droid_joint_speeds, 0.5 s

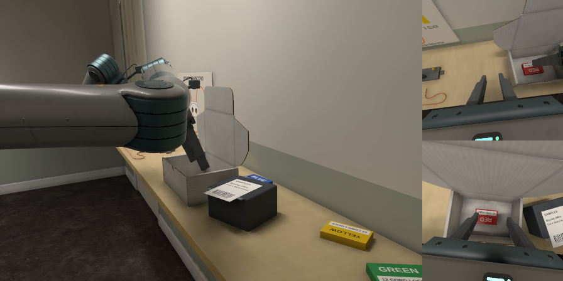R joints 85 15 -78 94 -116 97 77, 690 -8 91, 37 -2 -93, -5 -100 0, 82. L joints 74 41 -60 125 54 -103 -111, 640 199 144, 59 0 -81, 0 -100 0, 36. Torso joints 589. Base. Camera 370 -809 336, 40 89 -21, 91 -42 -4

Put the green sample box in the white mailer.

[0.03, 0.40, 0.08, 0.11, 0.05, 0.03, -0.10, 0.36, 0.00, 0.00, 0.00, 0.00, 0.00, 0.00, 0.00, 0.72, 0.000, 0.000, 0.000, 0.000]
